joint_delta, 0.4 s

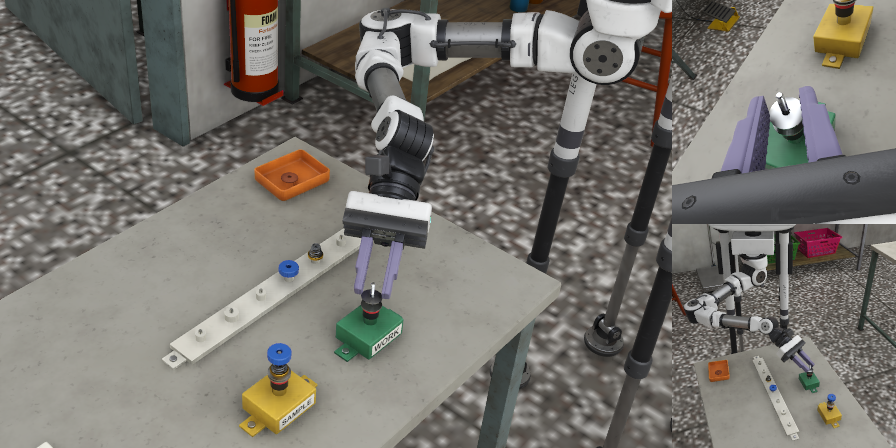R joints 48 81 -87 117 -125 38 32, 795 236 84, 57 69 -45, 77 -64 0, 25. Torso joints 522. Base. Camera 1287 1010 909, -38 -68 -62, -89 46 4

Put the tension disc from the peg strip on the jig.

R503489492500487498499492 B500500500
